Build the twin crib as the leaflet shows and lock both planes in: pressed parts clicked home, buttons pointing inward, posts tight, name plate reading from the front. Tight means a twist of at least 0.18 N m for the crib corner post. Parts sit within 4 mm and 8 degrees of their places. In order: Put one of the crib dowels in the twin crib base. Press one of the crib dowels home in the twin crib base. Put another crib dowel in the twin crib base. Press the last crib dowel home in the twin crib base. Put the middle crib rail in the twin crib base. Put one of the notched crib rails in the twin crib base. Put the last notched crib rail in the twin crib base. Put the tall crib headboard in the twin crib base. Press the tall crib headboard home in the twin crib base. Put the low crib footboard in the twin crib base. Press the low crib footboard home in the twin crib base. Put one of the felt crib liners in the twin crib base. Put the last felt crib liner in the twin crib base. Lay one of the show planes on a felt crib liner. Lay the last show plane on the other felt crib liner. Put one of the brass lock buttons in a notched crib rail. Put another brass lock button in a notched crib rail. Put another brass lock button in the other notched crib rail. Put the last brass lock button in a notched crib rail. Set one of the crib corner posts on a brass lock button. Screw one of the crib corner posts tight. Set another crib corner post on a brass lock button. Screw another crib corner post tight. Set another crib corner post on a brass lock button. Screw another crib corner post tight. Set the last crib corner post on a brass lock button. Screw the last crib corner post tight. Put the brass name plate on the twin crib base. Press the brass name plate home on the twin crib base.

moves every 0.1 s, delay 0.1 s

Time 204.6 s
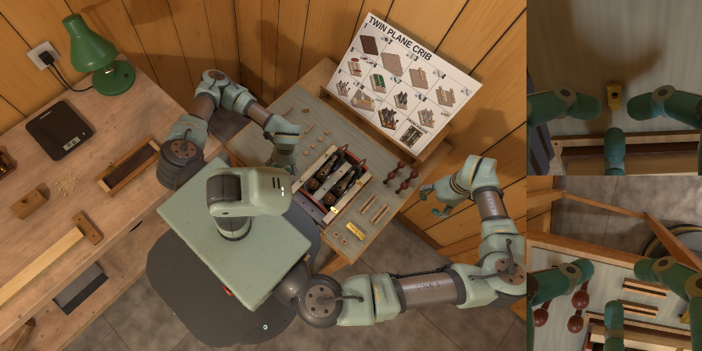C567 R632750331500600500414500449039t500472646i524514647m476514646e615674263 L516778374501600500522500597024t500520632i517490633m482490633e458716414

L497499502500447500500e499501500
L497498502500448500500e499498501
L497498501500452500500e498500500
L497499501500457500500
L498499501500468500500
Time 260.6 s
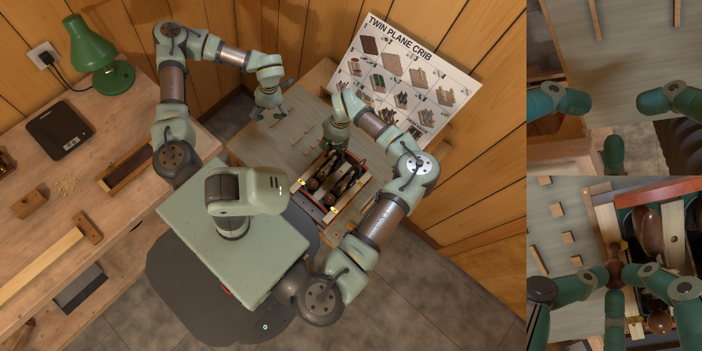C567 R555754384500600500494500400014t500486647i514508648m487508647e586678322 L502749412500600500591500459040t500528633i524486632m476486633e434675421

R501503497499563500500e501517498
R500503497499564500500i496500499m501497499
R500503498500564500500t500501500
R500502498500564499500m502497499
R500502498500563499500t500502500i496500499m502497499
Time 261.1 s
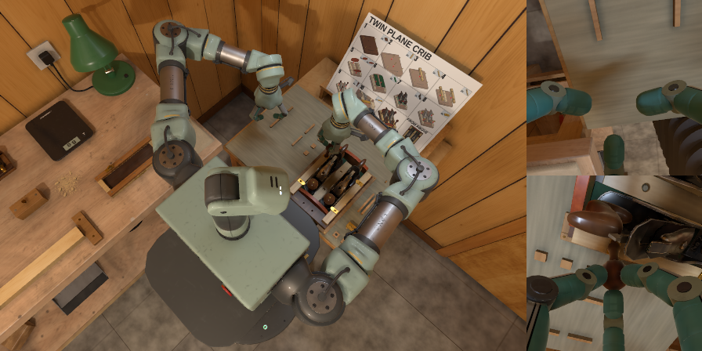C567 R555754384500600500414500449014t500485647i514507647m487507647e587684321 L502749412500600500591500459040t500528633i524486632m476486633e434675421

R500502498499563500500
R500503498500563500500t500502499i495499498m503497498
R500502498500563500500t500503499
R500502498500563500500
R500502498500564500500m504497498
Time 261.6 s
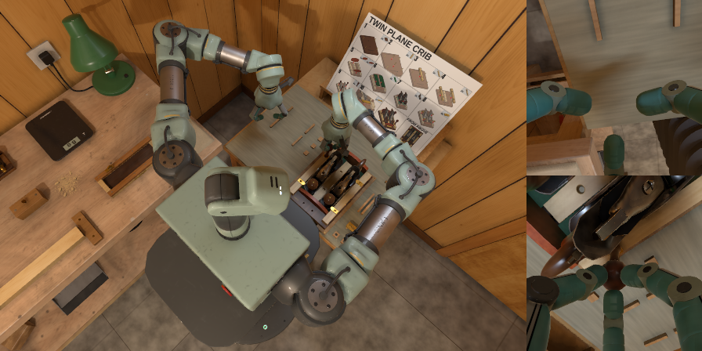C567 R555754384500600500410500543014t500485647i513507647m487507647e587690321 L502749412500600500591500459040t500528633i524486632m476486633e434675421

R500502498500560500500t500503498i495499498e496521499
R500502498500542500500
R500502498500521500500
Rt500504498i494499498
Rm505497498
